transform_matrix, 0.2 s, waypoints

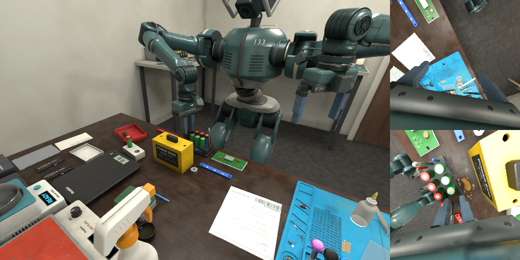R 435 -70 85, 0 0 -100, 98 -22 0, 21. L 401 323 231, 0 -1 -100, -76 65 -1, 110. Base. Camera 950 316 436, -72 -49 -48, -57 82 0
right matrix: 0.217 0.976 0.001 0.435 0.976 -0.217 0.003 -0.070 0.003 0.001 -1.000 0.085; gripper: 0.021
left matrix: -0.653 -0.757 0.003 0.401 -0.757 0.653 -0.005 0.323 0.002 -0.006 -1.000 0.231; gripper: 0.110
base: 0.000 0.000 0.000

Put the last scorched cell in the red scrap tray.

right matrix: 0.218 0.976 0.003 0.435 0.976 -0.218 0.004 -0.070 0.005 0.002 -1.000 0.067
left matrix: -0.653 -0.757 0.003 0.401 -0.757 0.653 -0.005 0.323 0.002 -0.005 -1.000 0.231
